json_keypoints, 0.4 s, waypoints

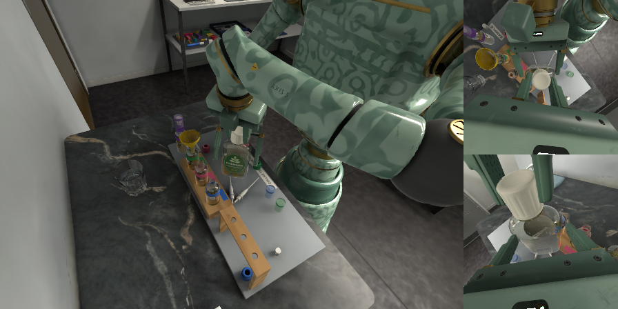R 423 31 152, 51 68 -52, 80 -60 -1, 96. L 427 35 242, -20 -15 -97, -60 80 0, 33. Base. Camera 645 369 607, -35 -57 -74, -88 47 6
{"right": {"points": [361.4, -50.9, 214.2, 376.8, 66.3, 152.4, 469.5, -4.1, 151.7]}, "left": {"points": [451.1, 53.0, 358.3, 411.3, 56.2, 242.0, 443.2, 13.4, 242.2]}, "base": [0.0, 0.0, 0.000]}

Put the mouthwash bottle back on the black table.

{"right": {"points": [340.2, -91.3, 246.3, 355.0, 25.4, 183.5, 447.7, -45.1, 182.3]}, "left": {"points": [459.5, 53.2, 377.7, 423.1, 50.9, 261.3, 453.5, 19.5, 260.6]}}
